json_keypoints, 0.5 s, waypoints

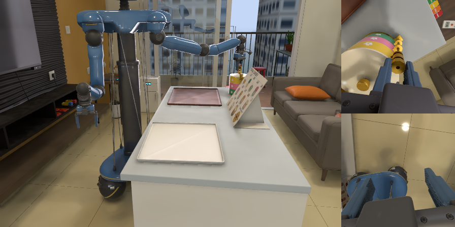R 452 -272 787, 5 0 -100, 0 -100 0, 94. L 19 875 1009, 0 0 -100, -45 89 0, 25. Base. Camera 1934 -31 1361, -93 17 -34, 18 98 -1
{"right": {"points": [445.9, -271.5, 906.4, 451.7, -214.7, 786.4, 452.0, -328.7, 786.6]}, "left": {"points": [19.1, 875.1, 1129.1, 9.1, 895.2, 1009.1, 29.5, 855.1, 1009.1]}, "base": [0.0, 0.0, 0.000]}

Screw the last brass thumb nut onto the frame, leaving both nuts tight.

{"right": {"points": [446.2, -272.2, 907.1, 451.8, -214.9, 787.4, 452.0, -328.9, 787.1]}, "left": {"points": [17.5, 876.3, 1128.6, 24.1, 884.5, 1008.6, 13.2, 867.7, 1008.6]}, "base": [-0.2, 0.0, 0.000]}
